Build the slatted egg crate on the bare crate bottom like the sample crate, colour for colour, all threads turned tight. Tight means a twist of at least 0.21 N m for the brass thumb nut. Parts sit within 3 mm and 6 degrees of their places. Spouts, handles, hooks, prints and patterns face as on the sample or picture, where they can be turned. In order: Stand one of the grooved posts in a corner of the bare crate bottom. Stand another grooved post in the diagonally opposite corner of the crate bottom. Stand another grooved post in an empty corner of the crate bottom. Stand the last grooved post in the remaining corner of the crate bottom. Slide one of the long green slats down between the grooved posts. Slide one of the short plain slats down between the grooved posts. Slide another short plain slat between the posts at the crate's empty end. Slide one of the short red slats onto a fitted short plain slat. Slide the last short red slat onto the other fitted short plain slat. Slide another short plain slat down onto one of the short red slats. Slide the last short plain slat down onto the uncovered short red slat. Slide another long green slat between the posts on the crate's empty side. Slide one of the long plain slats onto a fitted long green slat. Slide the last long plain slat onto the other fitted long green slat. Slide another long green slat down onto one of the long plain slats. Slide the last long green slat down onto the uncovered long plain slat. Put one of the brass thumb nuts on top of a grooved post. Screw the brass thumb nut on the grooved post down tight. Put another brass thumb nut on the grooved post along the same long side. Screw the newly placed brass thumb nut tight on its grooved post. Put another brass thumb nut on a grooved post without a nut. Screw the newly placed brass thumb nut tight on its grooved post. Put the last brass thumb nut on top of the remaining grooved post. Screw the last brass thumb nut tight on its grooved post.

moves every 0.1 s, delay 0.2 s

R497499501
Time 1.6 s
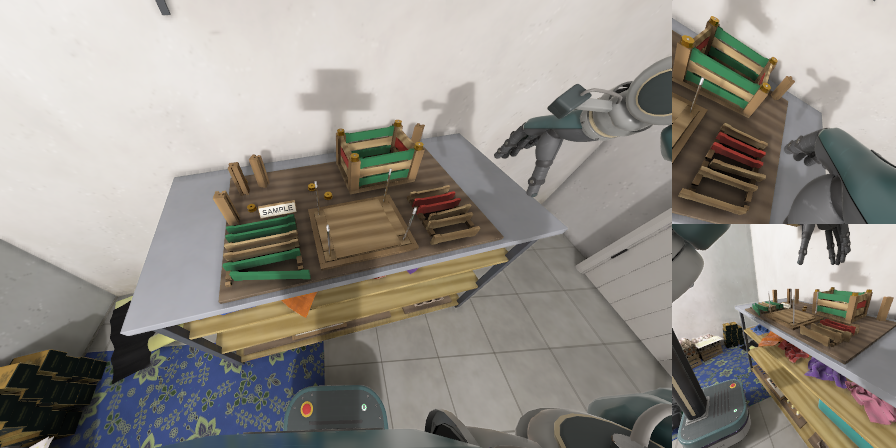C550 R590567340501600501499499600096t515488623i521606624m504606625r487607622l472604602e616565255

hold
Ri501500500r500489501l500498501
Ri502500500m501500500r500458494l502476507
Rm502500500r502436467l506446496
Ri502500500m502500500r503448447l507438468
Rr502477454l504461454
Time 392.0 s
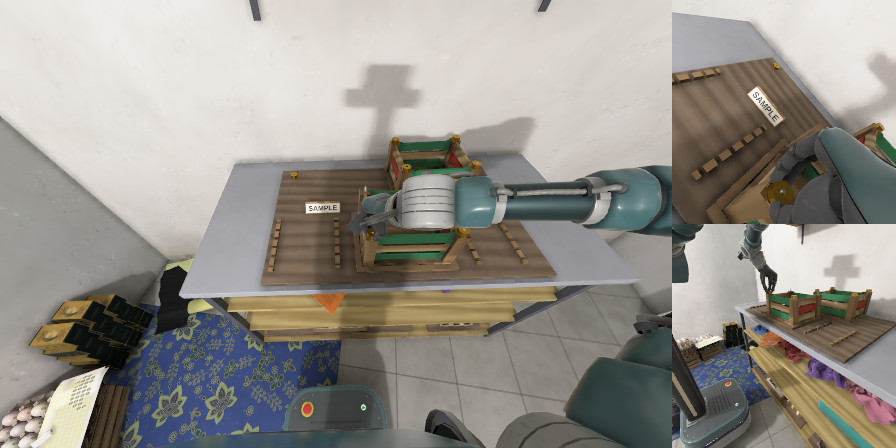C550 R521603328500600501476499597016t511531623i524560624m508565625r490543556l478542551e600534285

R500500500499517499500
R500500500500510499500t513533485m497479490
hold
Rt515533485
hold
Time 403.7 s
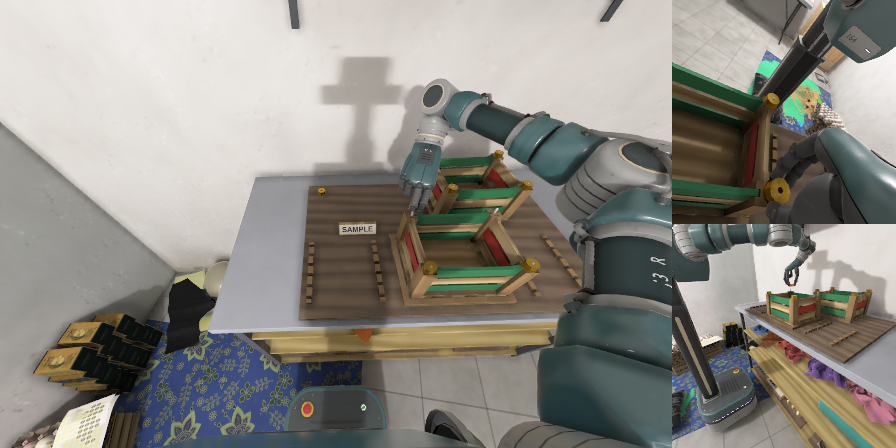C550 R551597347502600500467501406018t514530624i524564626m507563625r490542556l478541551e588544303

hold
hold
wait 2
R500503502
hold
hold
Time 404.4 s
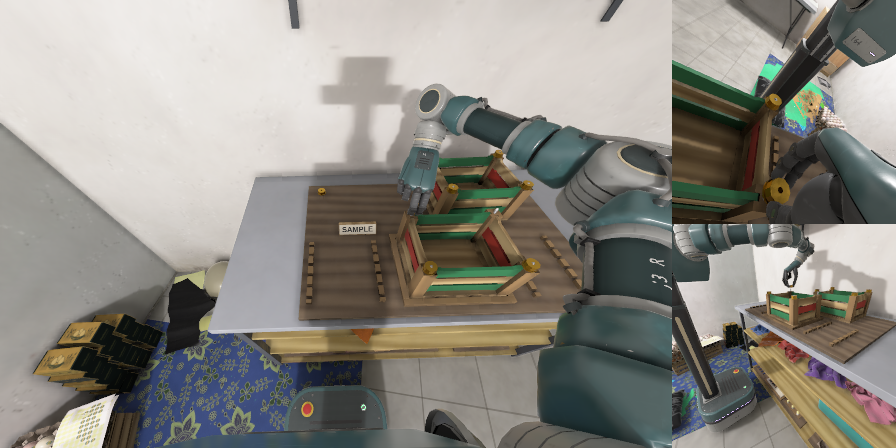C550 R550598347502600500467500405018t514530624i524564626m507563625r490542556l478541551e588544303

R499501502
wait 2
R497502502500499501500
R496503502500499502500
R497504502
R499505502
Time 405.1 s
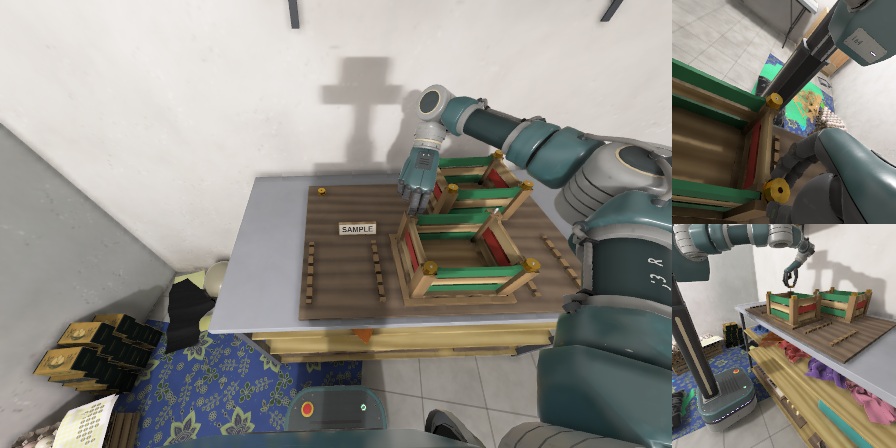C550 R550598347500600500468500405018t514530624i524564626m507563625r490542556l478541551e587545303

R499507501t501510497i499493498m499495498r500501499
R499508501
hold
Rm500496498
hold
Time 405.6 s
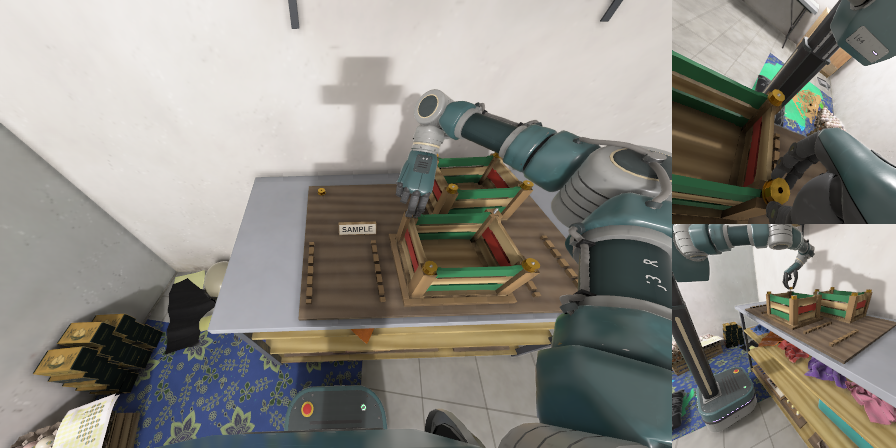C550 R550601347500600500468500405019t514530624i524564626m506563625r490543556l478541551e587546303

hold
R498505502500500499500t501515496i499491498m500494498
R498507502500500498500t501517495i498490497
R499507502m500493497
R499505502
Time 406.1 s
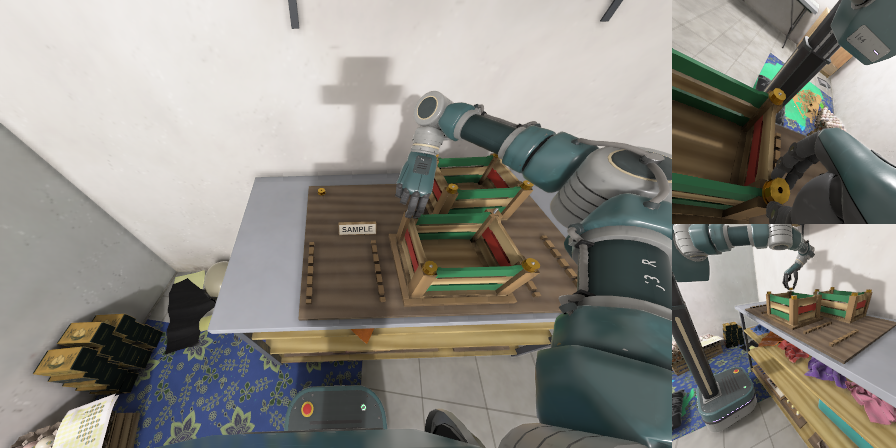C550 R550602347501600500468500405018t514530624i525564626m506563625r490543556l478541551e587547304

Rt502518495i498489497m500492497
R499504502500501500500t502520494i498488496m500491497
R499504502500508500500t502523492i498486495m499490496
R499504502500517500500t502522492e517499488
R499503502500527500500t503521493i497487496m499491496e523500483
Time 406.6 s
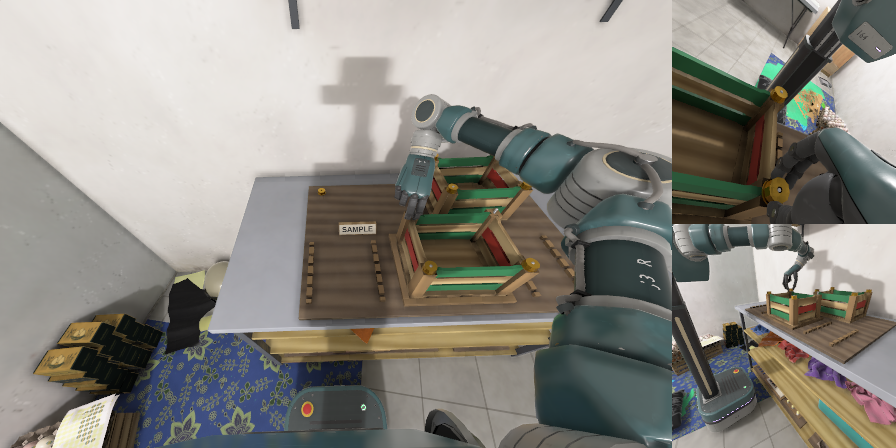C550 R550603347501600500467500406017t514531624i524563626m506563625r490543556l478541551e588547303

R499503502500536500500i497488496
R499503502500544500500e536500467
R500503502500550500500
R500503502500552500500
R499503502500552501500e538501452
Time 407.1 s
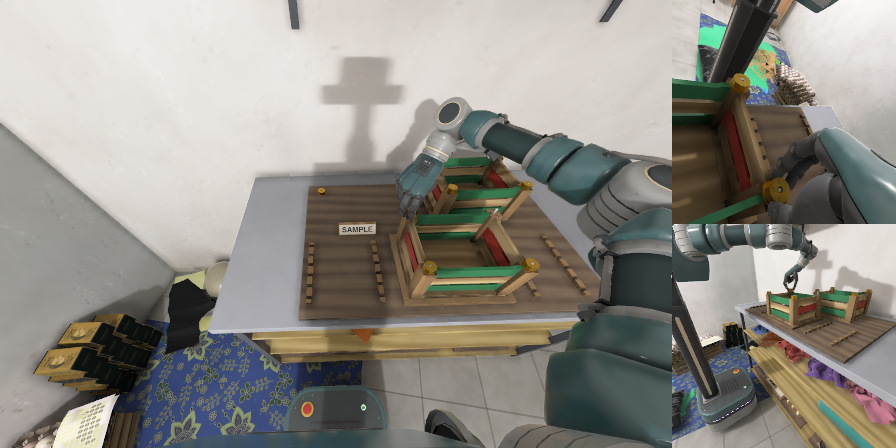C550 R550603348501600499418501443017t513531624i524563626m505562625r490543556l478541551e600547293

R499503502500553501500
R499502502500552501500
R499502502500548501500e523496458
R499502502501543500500
R499502502501540500500
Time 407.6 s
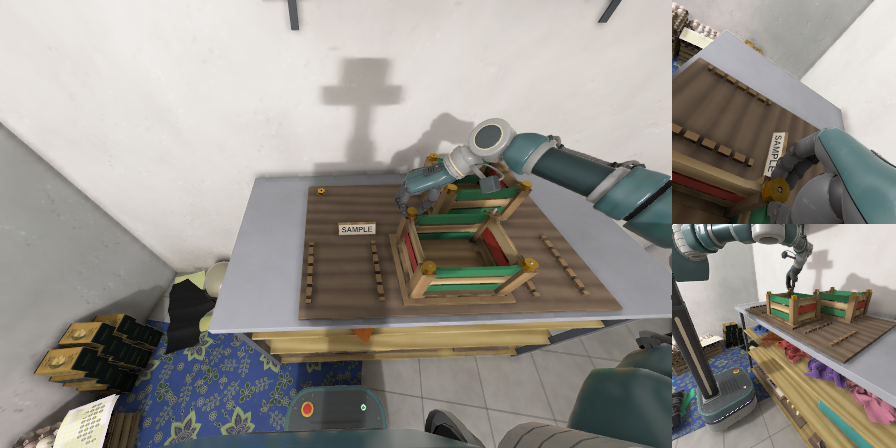C550 R550604348500600499406500533017t513531624i524563626m505562625r490543556l478541551e613546274

R499502502500539500500
R499502502500539500500
R499502502500539500500
R500502502500541500500
R500502501500543499500
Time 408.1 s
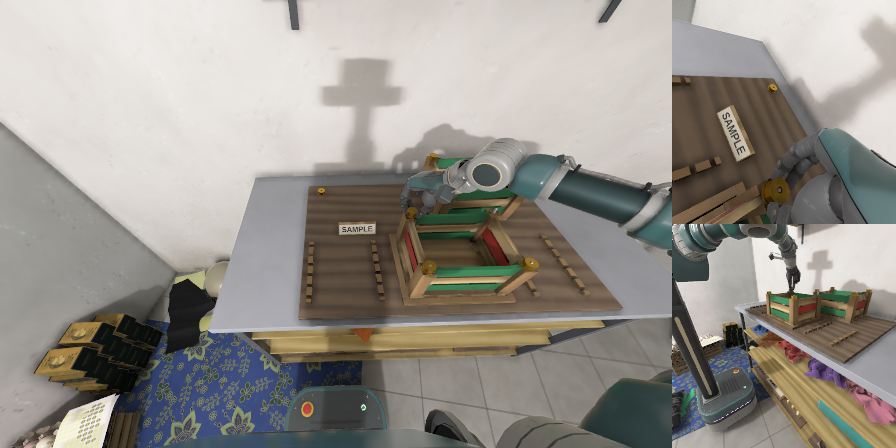C550 R550603348500600501452499588017t513530624i524563625m505562625r490543556l478541551e615544269

R499502501500547499500t504521493m501493497
R499502501499550499500e489495521
R499503500499552499500
R498503500499553499500
R498503500499553499500e476498530
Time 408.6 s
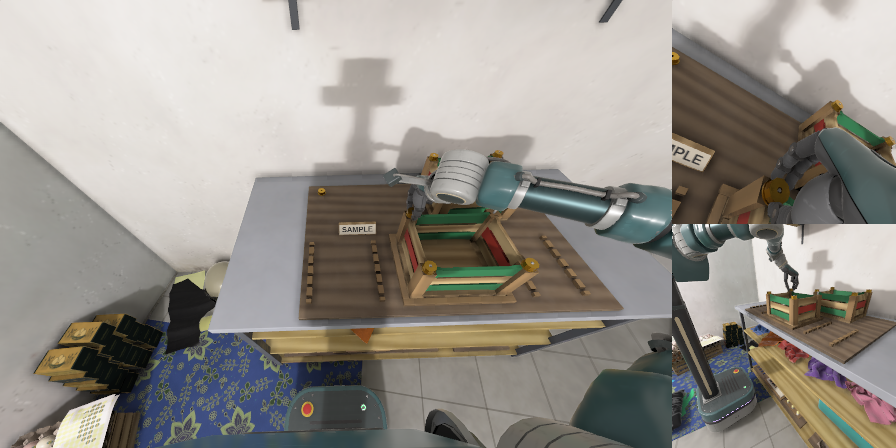C550 R550603347500600501534499594017t513530624i524563625m506562625r490543556l478541551e607542283

R498503501499552499500
R497503501499550500500e476492522
R497503501499547500500e478480516
R498503501499541500500e482476510
R498503501499534500500t506521494i497487496m499491497e485477506
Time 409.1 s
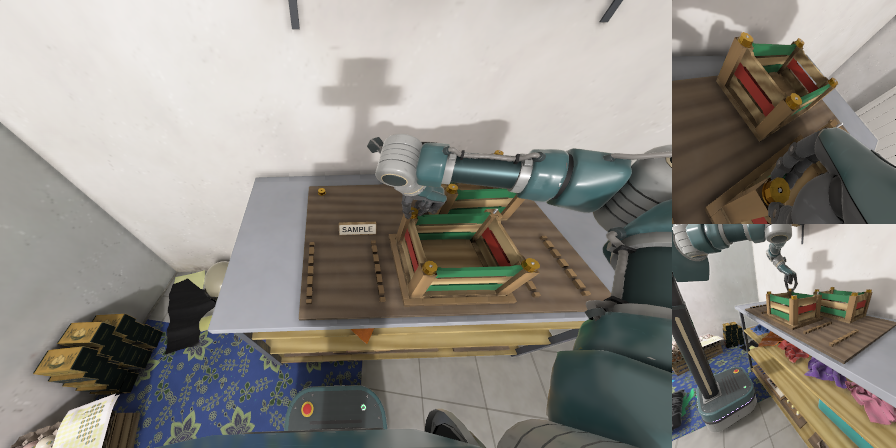C550 R550603347501600501596499528017t512531624i524563625m507563625r490543556l478541551e590538301

R498503501499526500500e492481501
R498503501499518500500e498487498
R498503501499510501500
Rt505518494i498487496m500492497
Rt505516495i498488496m500493497
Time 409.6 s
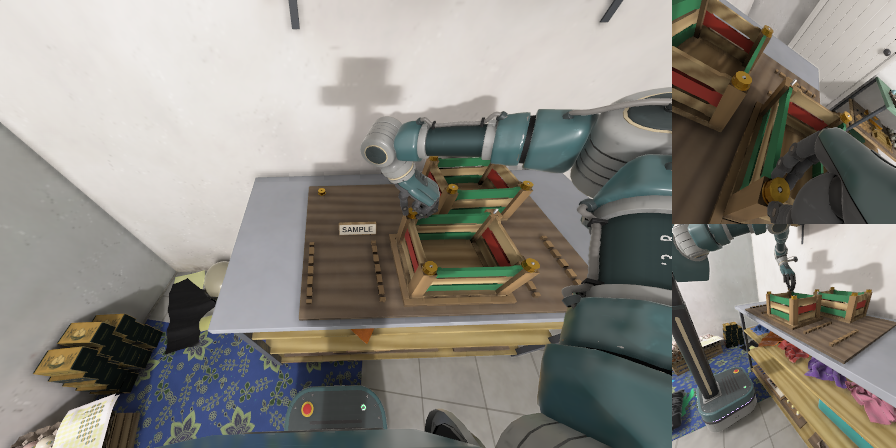C550 R550603347502600501598499479017t514531624i524564626m506563625r490543556l478541551e581530305

Rt504515495
Rt503511497i499492498m500496498
R499501503t500503500i500498500m500499500
R500500504499498500500t499500500i500501500m500501500
R499499504499491499500t500499500i500501500m500502500
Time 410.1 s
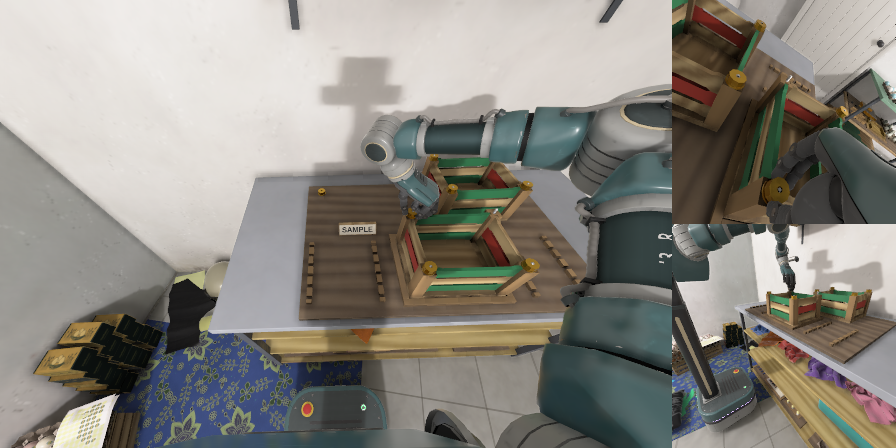C550 R550603347501600500597499477018t514530624i524564626m506563625r490543556l478541551e581530305

R499500502500483499500t501499500i500502500m500502500
R499500501500473500500t501498500i500503500m500502500e523492482
R499500500500464500500t501494500i499506500m500505500r500499502l500499501
R498501500500457500500t501495500i499504500m500506500r500498504l500499503e534493472
R498501501500452500500t501497500
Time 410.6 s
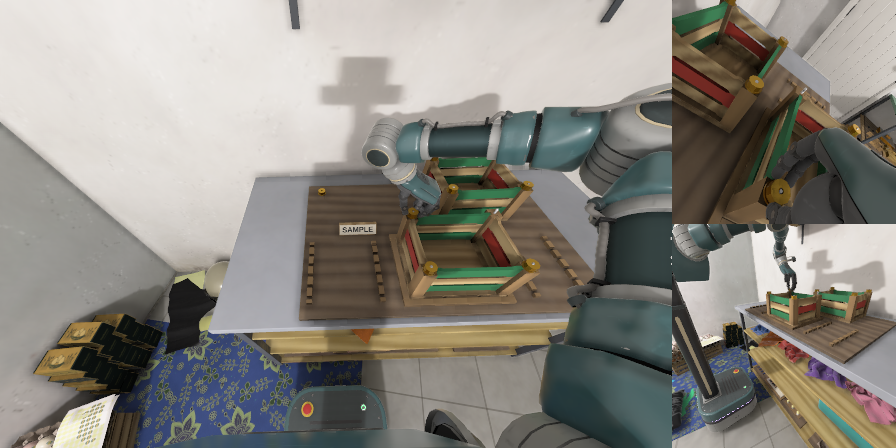C550 R550602347501600500600499509024t514528625i524567626m506566625r490543556l478541551e586527301

R499501501500450499500i500499499m501500500r500499506l501499506e543500461
R500501501500450499500l500500504
R500502501501450500500r500500504l500500503e549520449
R500501502501450500500l500500502
R500501503501451500500r500500502
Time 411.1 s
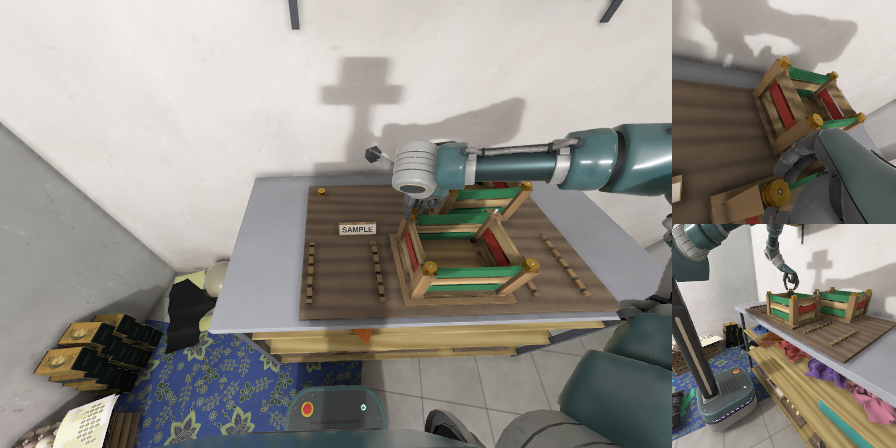C550 R550602347502600501555498583031t515524625i523569625m507570625r490541563l478540557e603529285

R499500504501453501500r500500502
R499501504501458501500l501500501
R500501503501462501500e517510468
R499501502500464501500l500499501
R498501502500466500500
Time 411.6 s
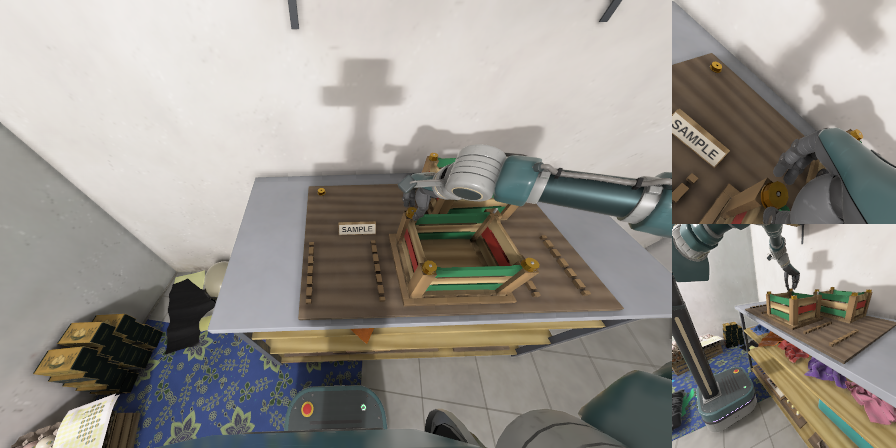C550 R550602348501600502473498596031t515523625i524569625m507569625r490541566l479540559e614536270

R498502501500467500500
R498502500500466500500
R498502500500464500500
R498502500500461500500l501500500
R499502501500458500500
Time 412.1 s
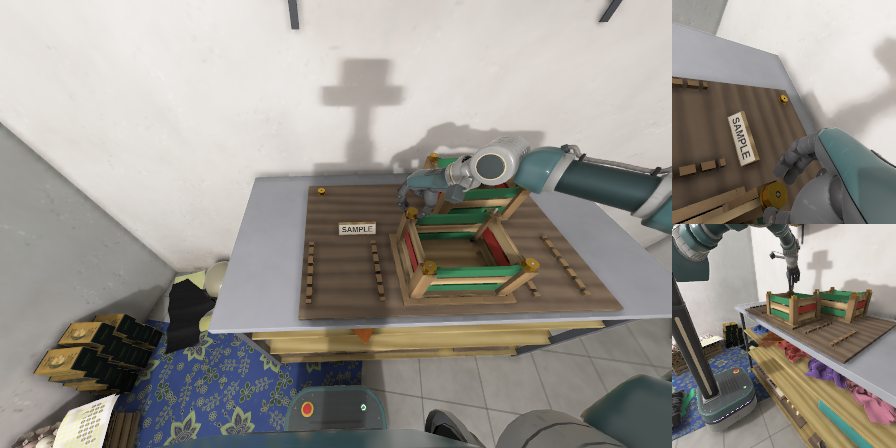C550 R550602348499600501421499561031t515523625i524569625m507569625r490541566l478539560e614538271

R499502501500454499500
R499502501500451499500e483504528
R499502501499449499500
R499502501500449499500e475501532
R499503501500449499500
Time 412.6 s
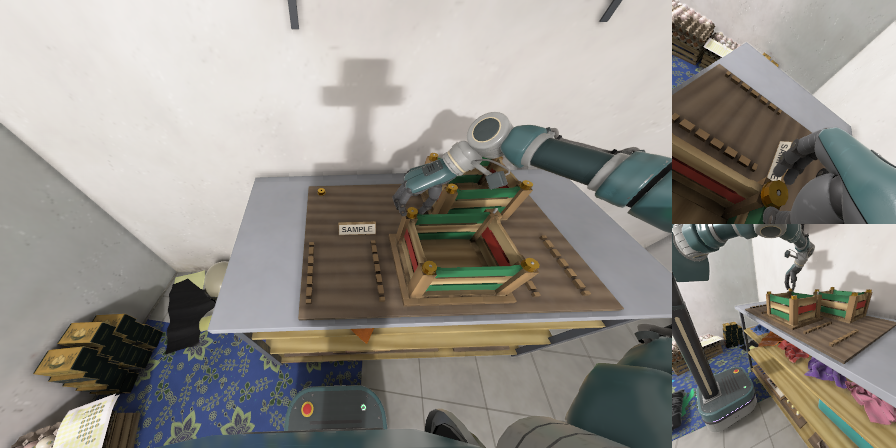C550 R550602347500600500401500483031t515523625i524569625m507569625r490541566l479539560e604541287

R500502501500450499500
R500502502500452499500e476499521
R500502502500457499500
R499502502501463498500
R500503501501470498500e492495506
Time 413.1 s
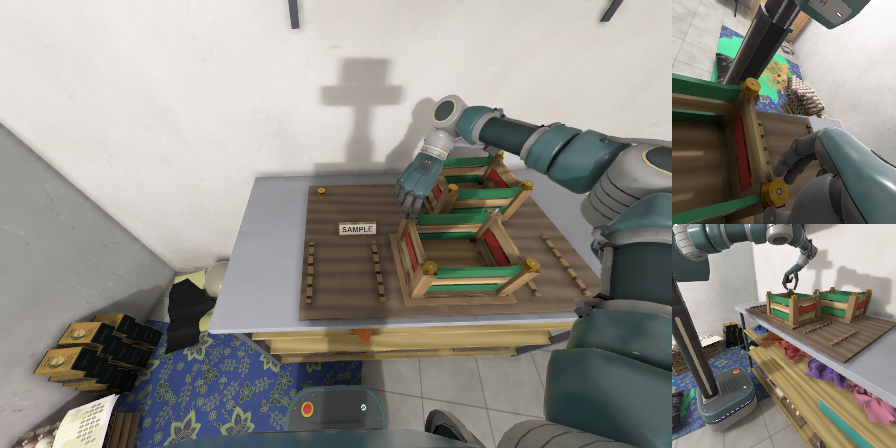C550 R550602347500600499453499412031t515523625i524569625m507569625r490541566l479539560e588542302

R499502501500477499500
R499501502500485499500
R499502502
R499502501500499500500
hold
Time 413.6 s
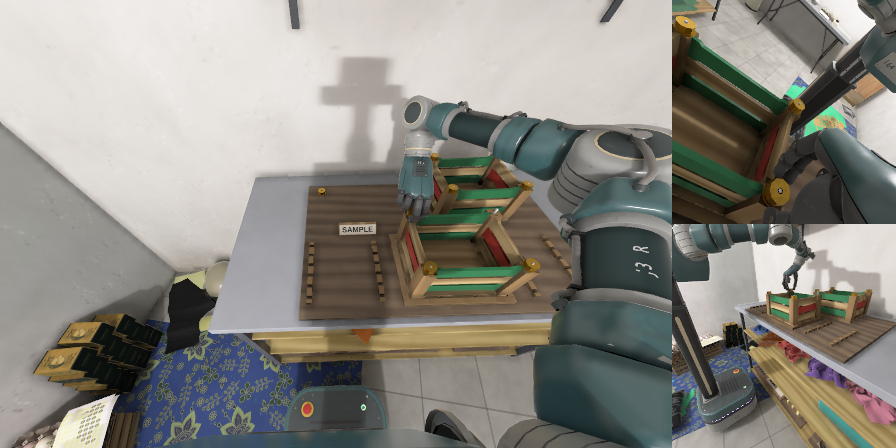C550 R551603347501600499495500400031t515523625i524569625m507569625r490541566l479539560e583541306

hold
Rt500507499i500496500m500495500
R499501501
R500501501i500496500m500495500
R500501501500501500500t500499500i500496500m500495500
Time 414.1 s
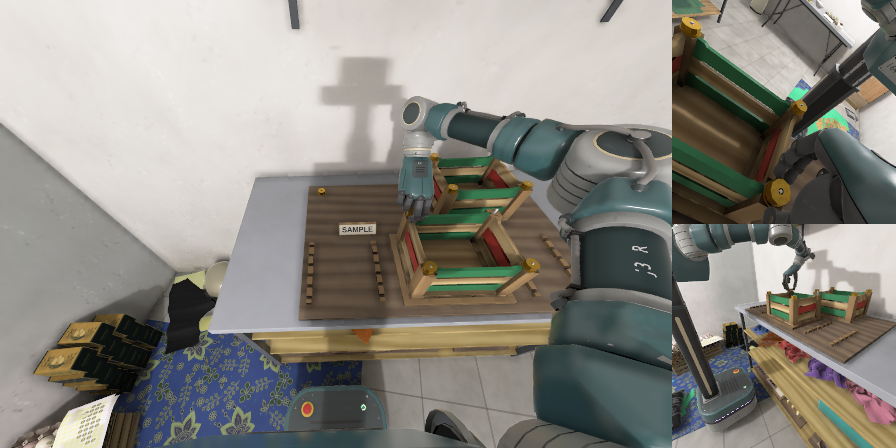C550 R551603347501600499495500400026t515526625i524568625m507567625r490541566l479539560e583541306

R499501501500506500500i500496500m500499500
R499501501500513500500t501501500i500501500m500499499
R500501502500521500500t501510498i499497499m499496498r500500499l500500499
R500502502500528500500t502517496i499494498m499492497r500500497l500500497e522501485
R499501501499535500500t502514496i499494498m499493497l501500497
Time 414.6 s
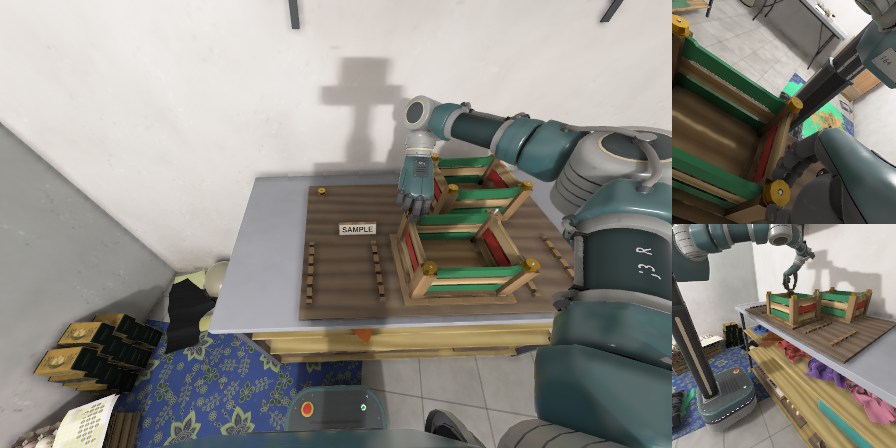C550 R551603347501600500482500402022t515527624i524564625m507564625r490541566l479539560e586542304

R499501500499541500500t502514496i499493498m500491497r500500497e531500476
R499501500500546500500t502517495i499493498m500491496r500500497l501501497
R499501500500549500500t503519494i499492498m500490496
R499501500500550500500t503521493i499491497m499489495r500500497e539498457
R499501501500551500500t504521493r500500497l500500498
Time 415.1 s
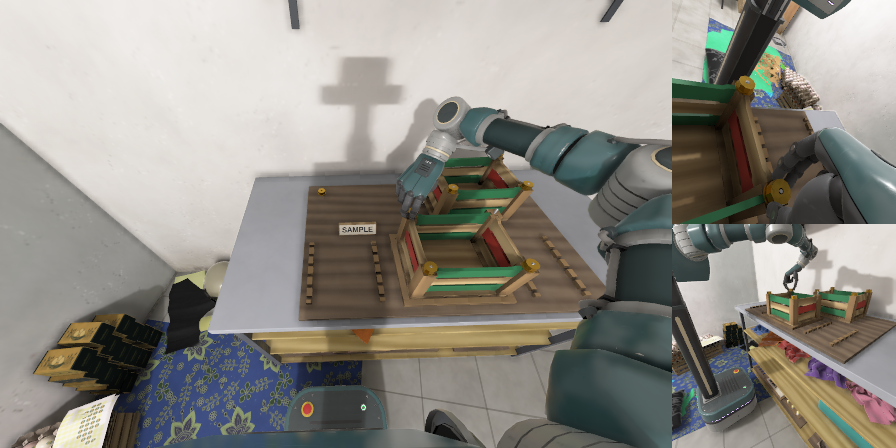C550 R551603347501600499420500439019t514529624i523563625m506564625r490541561l479539555e599542293

R498501501500551501500l500500498
R498501501501551501500r499501497l500500498e530499453
R498500501501547500500
R497500501501543500500
R498500502500540500500r500501499l500501499
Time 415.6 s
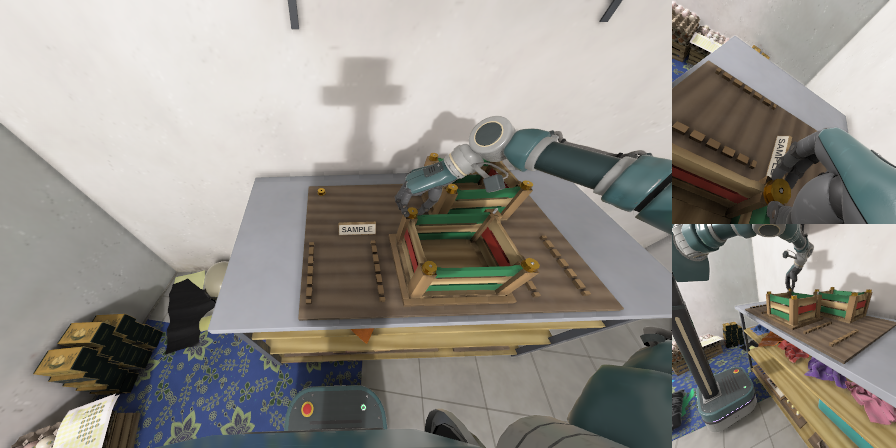C550 R550603347500600500404500529018t514530624i524563625m505564625r490541558l479540552e612540274

R498500502500537500500
R499500502500536500500t503517495i498492498m500491497r500501499e510506479
R499500502500536500500t502515496i498493498m501492497r500501499l500501499e508514485
R499500502500538500500t502514496m501493497
R500501502500539500500t502517494i499491497m500491496
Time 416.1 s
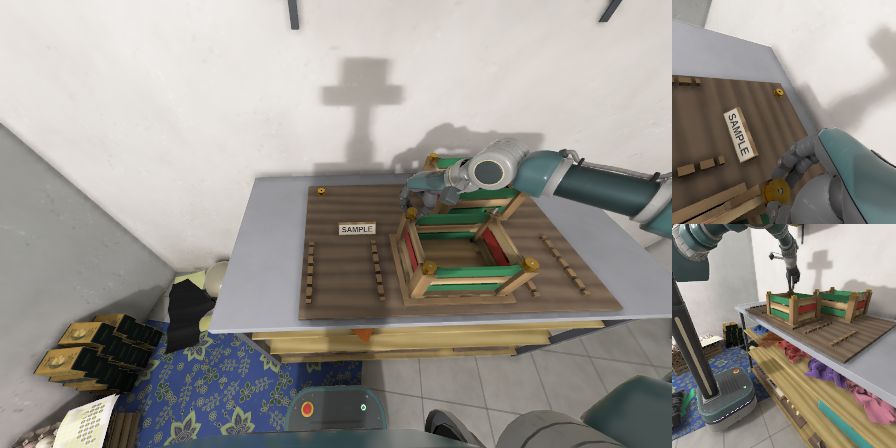C550 R550603347500600501446499584018t515530624i524564625m505563625r490542556l478541551e615540268

R499501502500542499500t502520493i499490497m499490496
R499501501499546499500t502519494i499491497m499491496
R499501501499550500500t501516495i498493498m500493497e487493522
R498501501499551500500i498492498m500492497
R498501501499552500500m500493497
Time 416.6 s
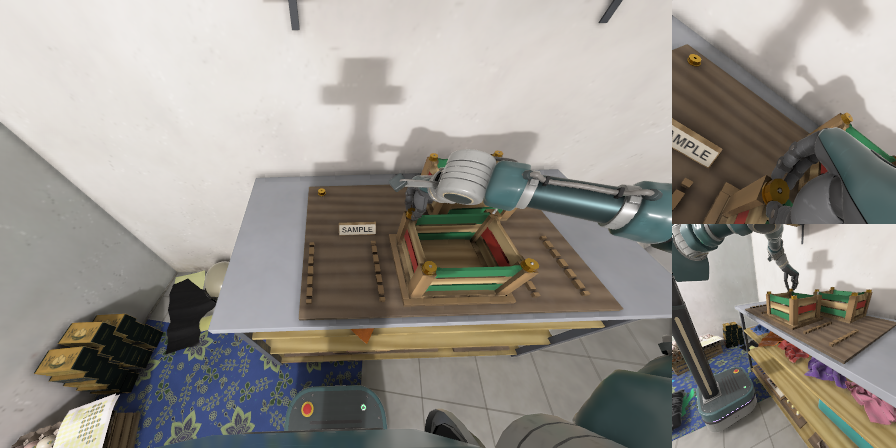C550 R550603347501600501520499598018t515530624i524563625m506563625r490543556l478542551e609539280

R499502501499552500500t502518494i499491497m500491496e477496527
R499502501499550500500t503520493i499490496m500490496
R499502501499548500500t503521493e478493519
R499502502499542500500e480483513
R499502502499536500500i498491497e487486507
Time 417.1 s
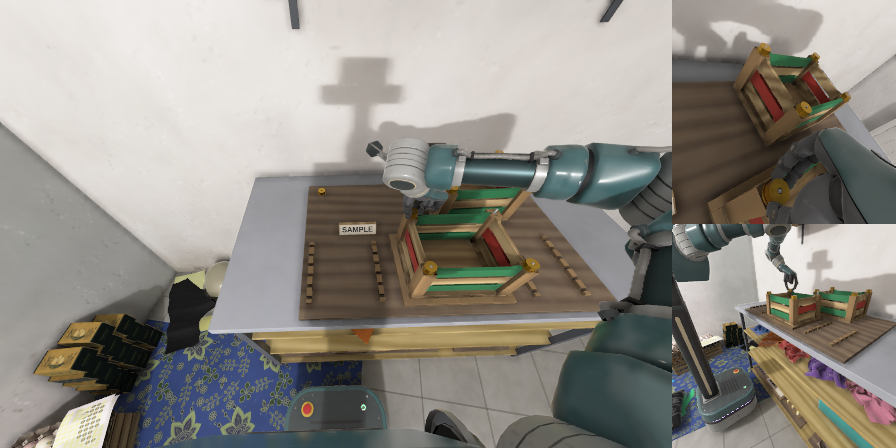C550 R550603347501600501591498542018t514530624i524563625m506563625r490543556l478542551e592536299

R499502502499529501500e494491502
R500502502499521501500e498490499
R500502501500512500500
R499502501500505500500
hold
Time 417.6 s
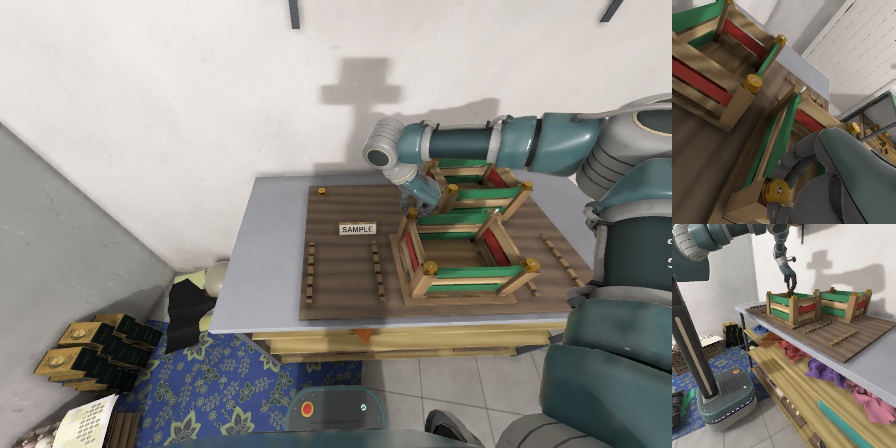C550 R551603347501600500599499488018t514529624i524563624m506563625r490543556l478542551e583531304

hold
R499501502t502514496i499494498m500494497
R499501503500499500500t500503499i500499499m500498499
R499500502500492500500t500499500i500501500m500501500
R499500502500482500500t500499500i500501500m500502500
R498500502500471500500t500498500i500502500m500502500e522493482
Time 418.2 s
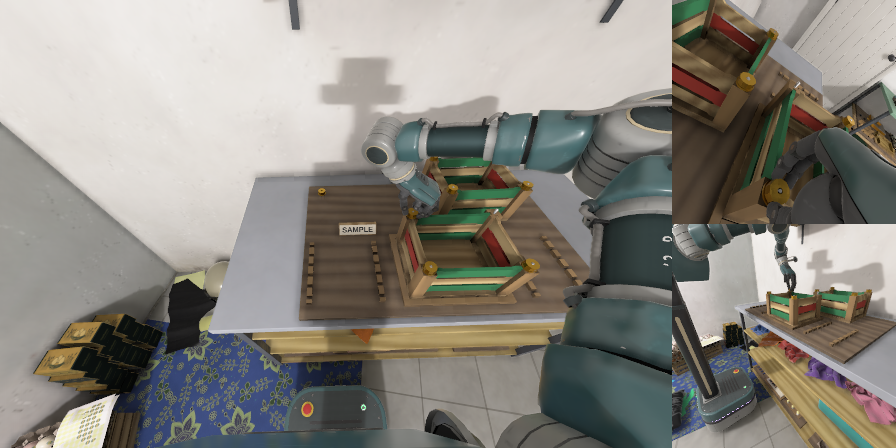C550 R550603347501600500599499488020t514528624i524564624m506563625r490543556l478542551e583531304

R498501501500462500500t500498500i500502500m500503500
R498500500500455499500t500497500i500503500m500504500e536494469
R499501500500450499500
R499501501501447500500m500503500r500499502l500499502e547504454
R500501502501447500500t501499500m500501500r500499503l500499503
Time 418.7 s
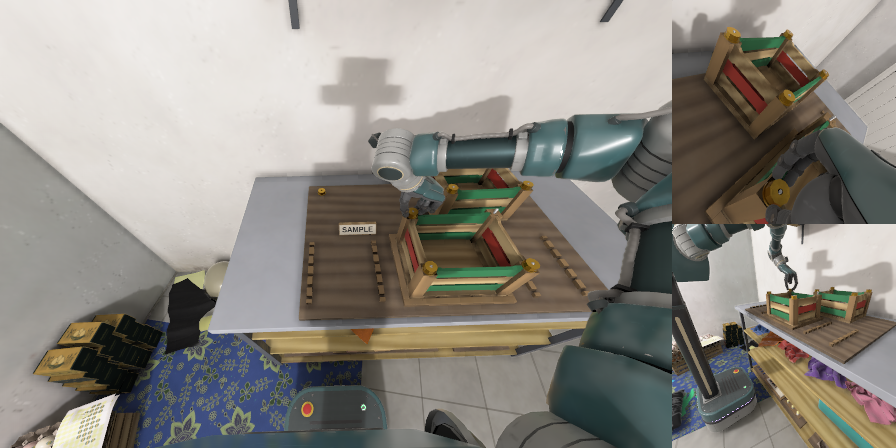C550 R550602347502600500586498551027t514525624i524567625m506568625r490543556l478542551e594528294

R500501502501447500500i500501501r500498507l501498506e549523444
R500501503501448500500r500499506l500499504
R500501504501452500500r500499504
R499500504501456500500i499501500r500500502l500500502
R499501503501460501500r500500502
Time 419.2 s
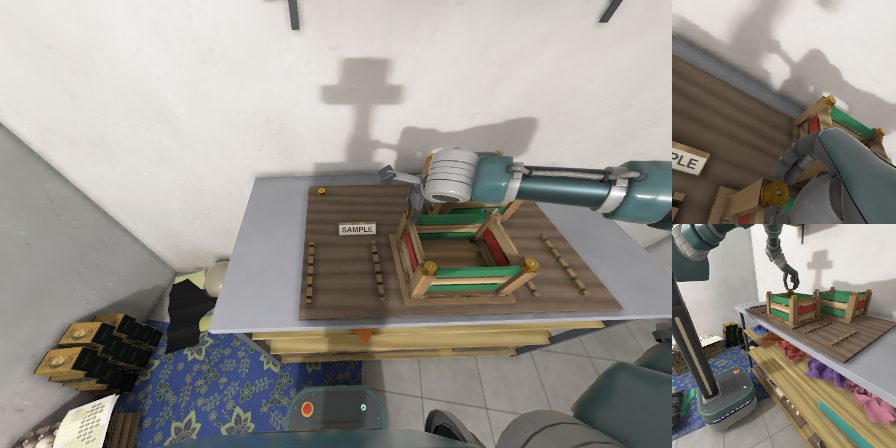C550 R550602348502600502505498600030t515524624i524569625m506569625r490540563l478540556e611535274

R499501502500464501500
R498501502500466501500r500500502l500500502
R497502501500465501500
R498502501500464500500l501500501
R498502500500464500500l501499501
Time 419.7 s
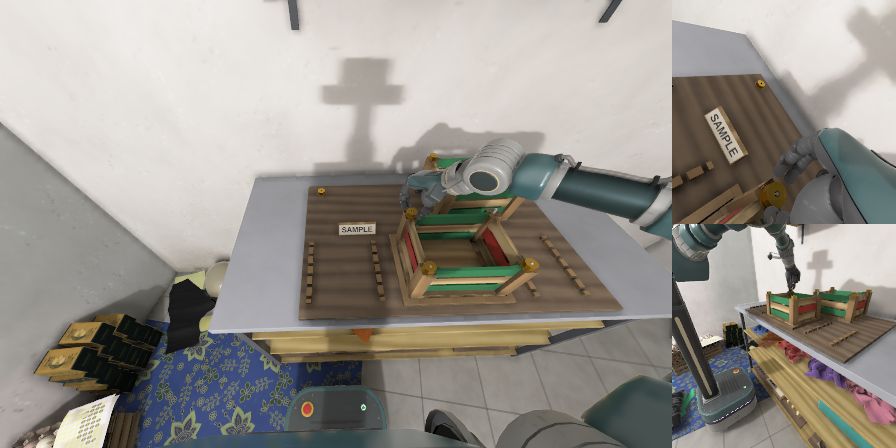C550 R550602348499600502439498579031t515524624i523570625m506569625r490540565l478540558e615538269

R498502500500462500500
R499502500500456499500e493507515
R499502501500451499500
R499501502499448499500e481503530
R499502501499447499500
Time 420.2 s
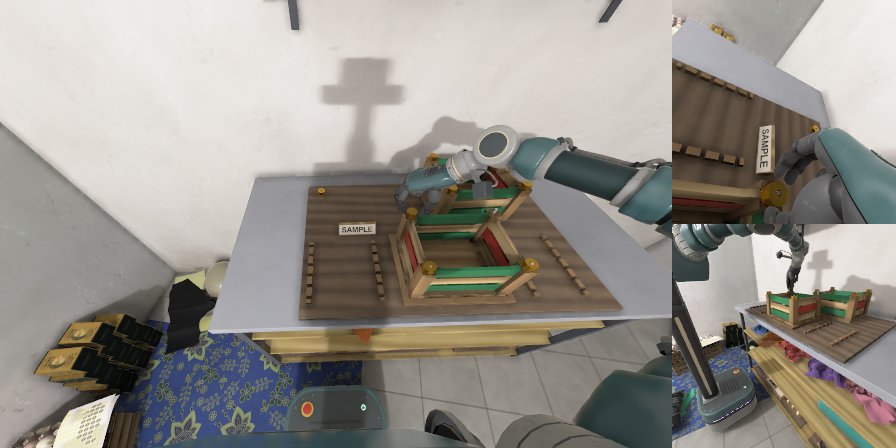C550 R550603347500600500402499518031t515524624i523570625m506569625r490540566l479539560e609541280

R499502501500446499500e474500531
R500503501500447499500
R500502502500448499500
R499503501500451499500e476500521
R499502501500458498500
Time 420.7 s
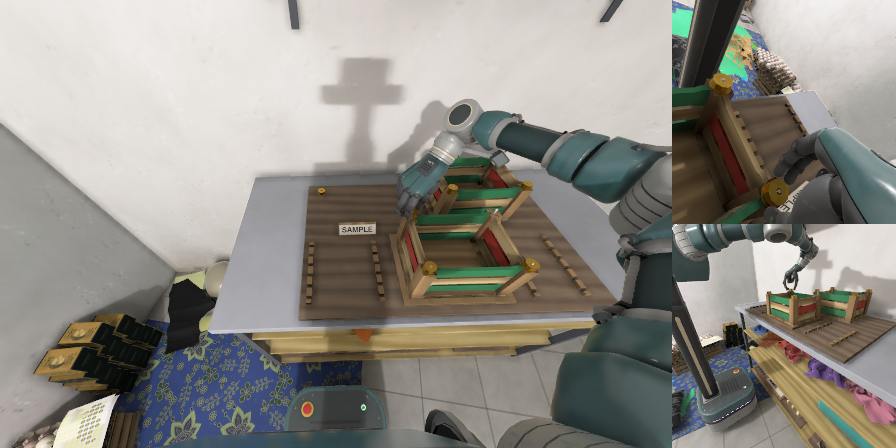C550 R550603347500600499430499428031t515524624i523570625m506569625r490540566l479539560e593543299

R500502501500465498500
R500502502500473499500e495495502
R499502502500481499500
R499501501500490499500
hold
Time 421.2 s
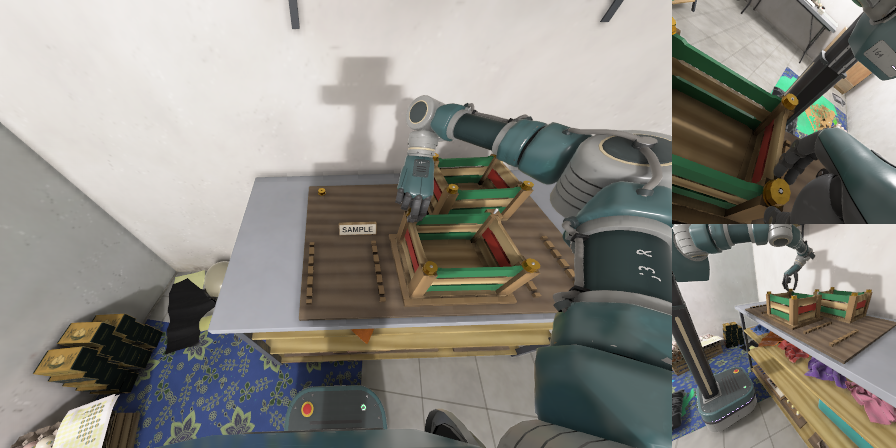C550 R551603347501600499489499401031t515524624i523570625m506569625r490540566l479539560e583541306

hold
hold
Rt500503500i500497500m500497500
R499502501501500500500t500504500i500495500m500495500
Rt500504500
R499501501500501500500t500504500i500495500m500495500
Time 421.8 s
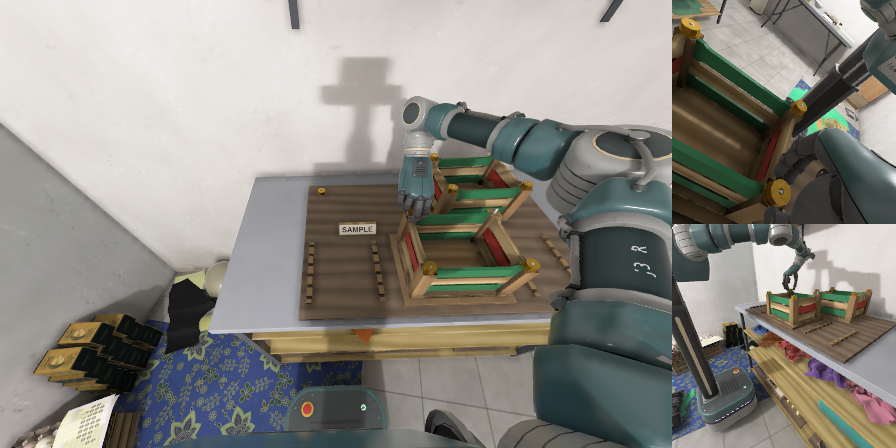C550 R551603347502600499495499400028t515525624i523568625m506568625r490540566l479539560e583541306

R499501502499507500500t500499500i500497500m500498500
R499501502500514500500t501507499i500497499m500497499r500500499l500501499
R499501501500521500500t501513496i499495498m500495497r500500497l500500497
R499501501500527500500t502515496i499493498m499493497l501500497e522501485
R499501501500534500500t501515496i499493498m499492497r500500497l501500497
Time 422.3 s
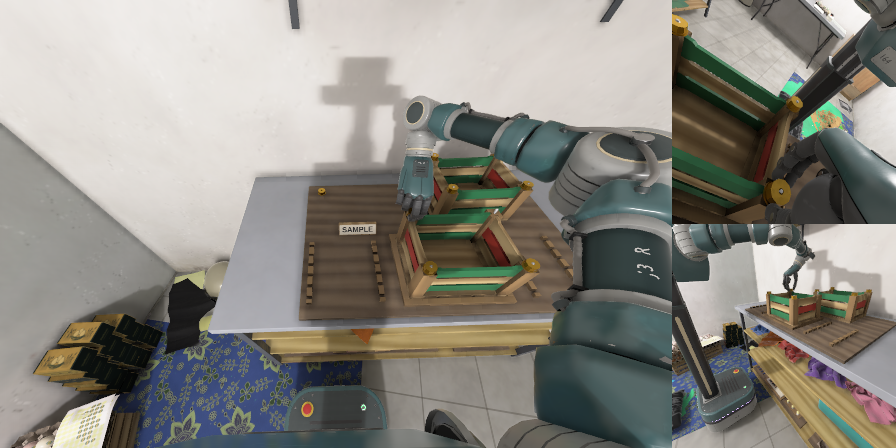C550 R551603347502600500481500402021t515528624i524564625m506564625r490540565l479539559e586542304

R499501501500541500500i499493498m499491497r500500497l501501497e532501475
R499501501500546501500
R498501501500549501500r500500497l500500498e539500462
R498501501500551501500r500500497l500500498
R498501502500551500500t502515496i499493498l500500498e536497455
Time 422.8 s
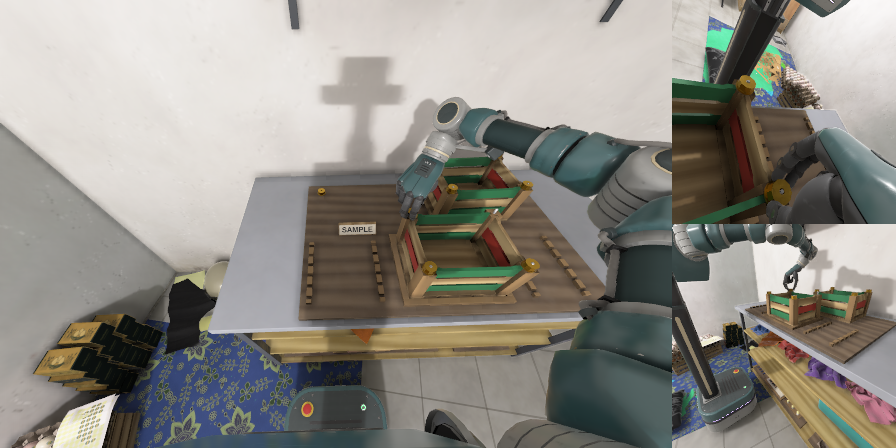C550 R551603347501600499420501440018t515530624i523563625m506564625r491540561l479540555e599542293

R498501502500551501500t502514496m500492497r499501498l500501498
R498501502500551501500t502515496m500491497
R498500502500547501500t501514496m500492497r500501498l500501499
R498500502500543501500r500501499l500501499e519496463
R498501502500540501500
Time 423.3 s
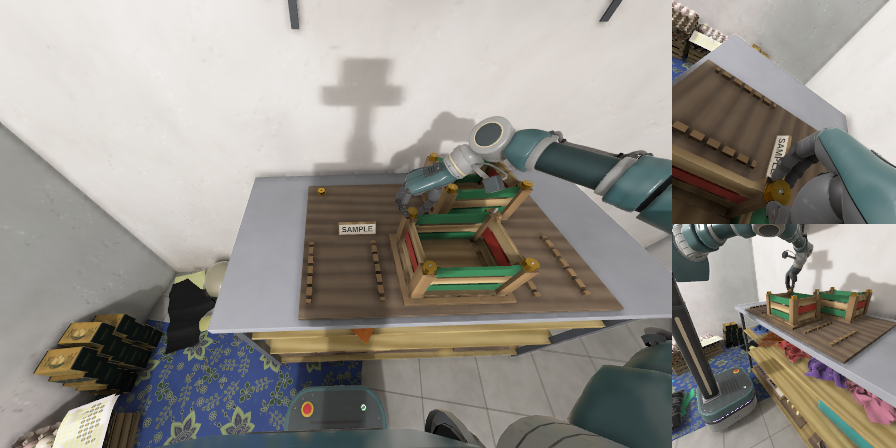C550 R550603347500600500404500529018t515530624i524562625m506564625r490541558l479541552e612541274

R499501503500538500500
R499500503500536500500r500501499e510505479
R500500503500536499500e508514485
R501501503500538499500t502517495i499493498m500491496r500501499
R501501503500540500500
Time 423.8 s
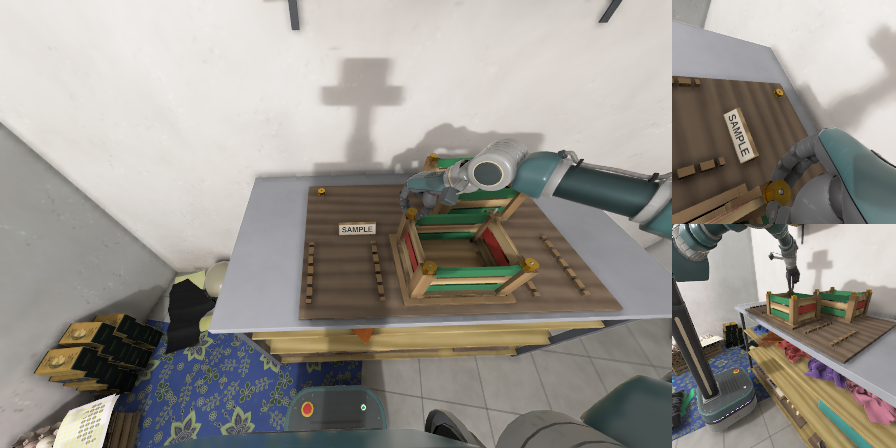C550 R550603347500600501446499584018t515529624i524562625m506564625r490542556l478541551e615540269

R500501502500543500500t501518494i499492497
R500501502500546499500t502521493i498491497m499489496
R500501501499549499500m499489495
R499501501499551500500
R499502501499552500500e477494530
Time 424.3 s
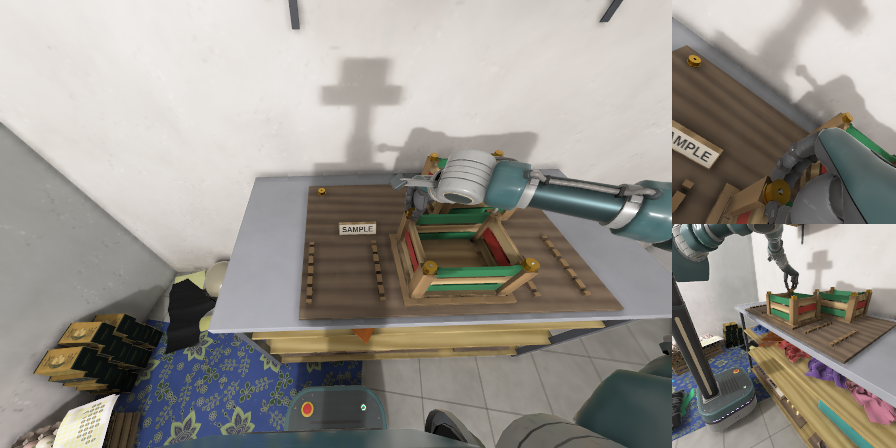C550 R550603347501600502521498598018t515530624i524562625m507563625r490543556l478541551e609539280

R499502500499552500500t501514496i499494498m500492497
R500501500499550499500
R500502500499547500500e479494518
R499502501499542500500t501515496e480482513
R499501501499536500500t501518494i498492497m499491496e486482507
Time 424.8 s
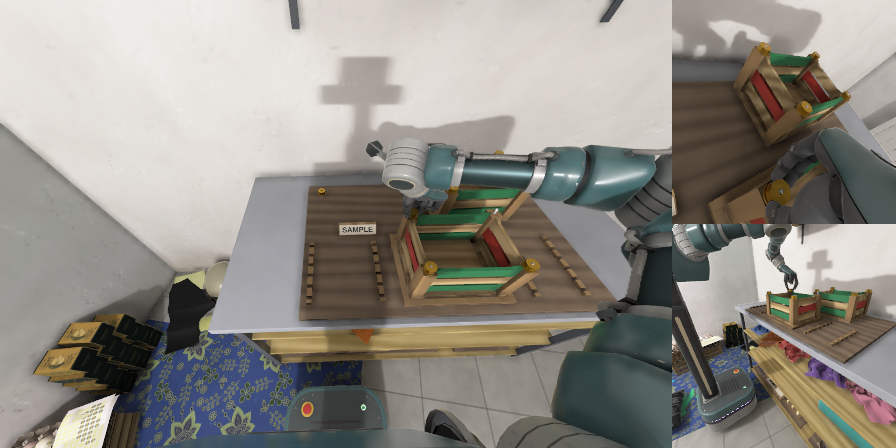C550 R550603347501600501591499541019t515529624i524562625m507564625r490543556l478541551e592537298

R499502501500528500500t501514496i499494499m499492497e492485502
R499502500500520500500t501515495i499494498e496487499
R499501500500512500500t501518494i499493498m499491496
Rt501520494i498491497m499490496
Rt501521493m499489495
